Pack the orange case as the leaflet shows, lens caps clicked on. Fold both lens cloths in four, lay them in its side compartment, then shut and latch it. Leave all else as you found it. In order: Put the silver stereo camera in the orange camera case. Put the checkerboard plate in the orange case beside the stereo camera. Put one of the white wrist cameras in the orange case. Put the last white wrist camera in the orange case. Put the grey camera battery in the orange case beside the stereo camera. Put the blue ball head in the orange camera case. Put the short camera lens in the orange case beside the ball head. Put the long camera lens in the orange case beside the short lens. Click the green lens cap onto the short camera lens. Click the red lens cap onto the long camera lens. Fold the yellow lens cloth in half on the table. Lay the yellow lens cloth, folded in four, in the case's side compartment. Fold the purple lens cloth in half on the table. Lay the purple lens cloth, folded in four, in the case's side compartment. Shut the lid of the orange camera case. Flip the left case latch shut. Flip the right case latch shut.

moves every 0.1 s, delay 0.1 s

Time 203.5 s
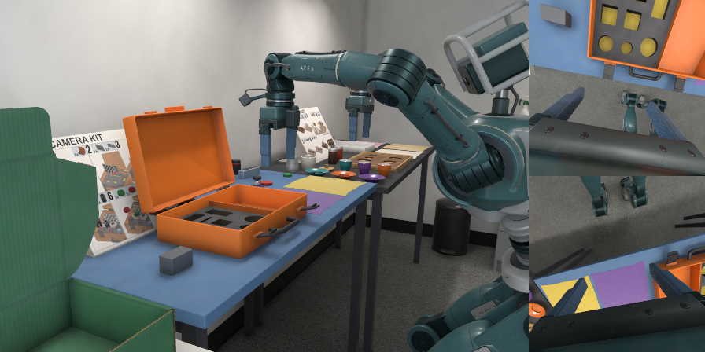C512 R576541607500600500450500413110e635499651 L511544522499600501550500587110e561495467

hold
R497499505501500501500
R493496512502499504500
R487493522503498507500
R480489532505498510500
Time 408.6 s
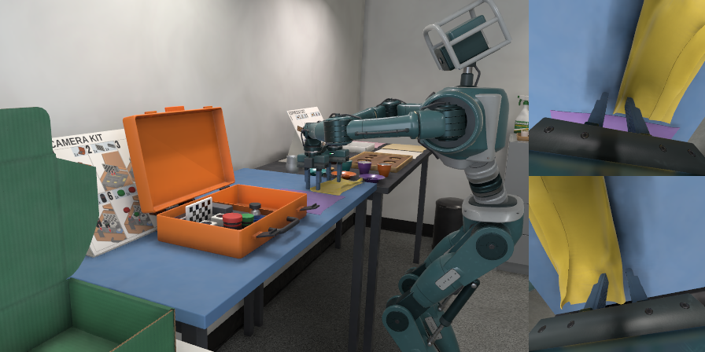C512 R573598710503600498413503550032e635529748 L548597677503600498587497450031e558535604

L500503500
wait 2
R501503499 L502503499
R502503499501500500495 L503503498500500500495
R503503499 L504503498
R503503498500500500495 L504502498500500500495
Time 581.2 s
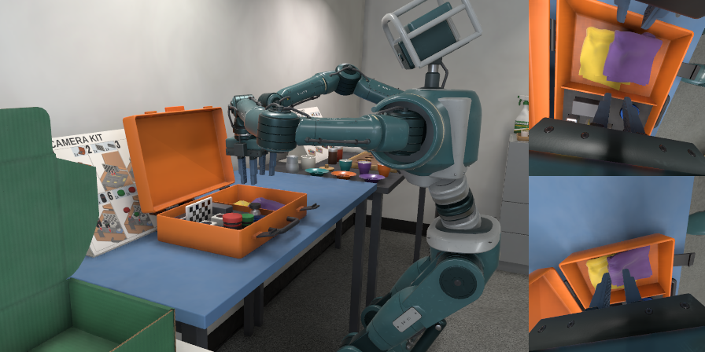C512 R506569601497599489589498455021e569495646 L492568575505600506589498454022e510523500

R503495500 L501496497
L501499499500500500500
hold
L500500500
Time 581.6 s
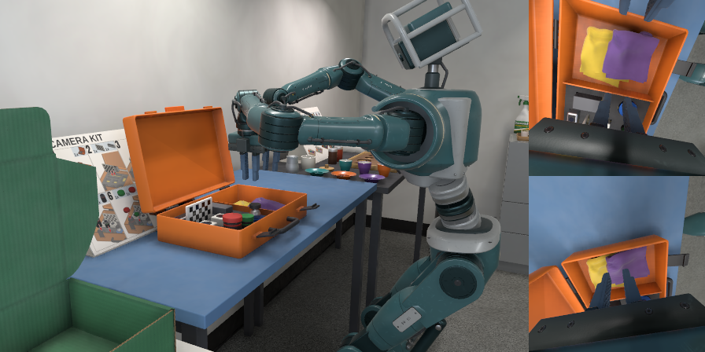C512 R508566601495599490589500455021e571492647 L493566574503600507589500454022e511522498

R500500500500500500495 L500500500500500500539
R502499502500500501500 L499495500500500501500
R504498505501500502495 L498488499501500502500
R506495510501500502500 L497478498501500504500e502488497
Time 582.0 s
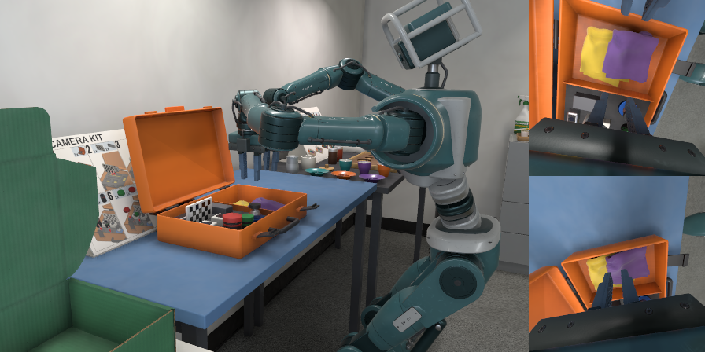C512 R508566601495599490589500455016e571492648 L492565573502600507589501454036e511522498

R508493514501500503497 L495470496501500505500
R509493517501500504500 L494465496502500506500
R510493518501500504497 L493463496502500507500
R510493518501500504500 L493462496502500507500
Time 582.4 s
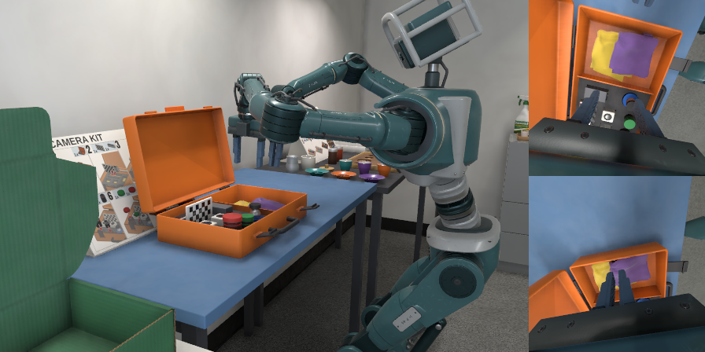C512 R511563607490599492589506455008e576487653 L491552572495599509589509454061e512516496

R510493518501500504500 L492461496502500507500
R510494519502500504500 L490461497502500507500
R510495519502500504500 L487459498502499507500e502482505
R509496519501500504500 L484459500502499507500e502481507
